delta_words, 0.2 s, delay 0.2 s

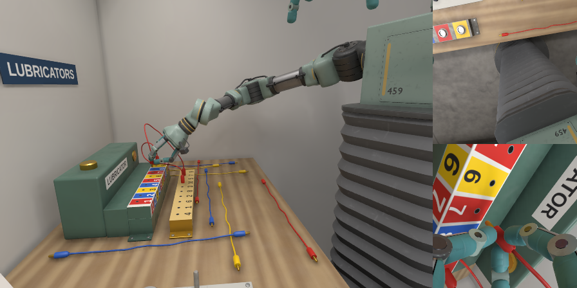R -231 243 840, -76 65 -4, -64 -76 -6, 12, tips 0 -18 146, 12 1 144, -12 1 144. L 195 -134 489, 0 100 0, -41 0 91, 142, tips 0 82 147, 71 -41 147, -71 -41 147. Base. Camera 384, -1 23 97, 100 3 0

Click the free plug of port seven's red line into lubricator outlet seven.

R right 3 down 14 near 3 tipnear 1 tipright 1 close 12t500503499i483497490m517498491 L right 0 tipaway 0 B500500500
